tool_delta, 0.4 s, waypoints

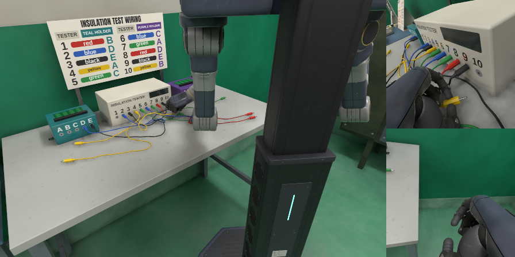R 553 378 1074, -40 91 -6, -14 0 99, 12, tips 17 28 106, 17 66 108, 6 43 74, -10 40 66, -21 39 59. L -117 519 1091, -29 91 29, 93 19 32, 0, tips 18 -37 106, 20 -59 107, 7 -45 62, -10 -42 56, -22 -42 51. Base. Camera 532, -2 50 87, 100 3 0

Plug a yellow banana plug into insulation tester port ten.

R500500500500500500501i500500500m500500499r500500500l500500500 L509496495519496484500t501491495i501510495m500500500r500500500l501501500 B500500500
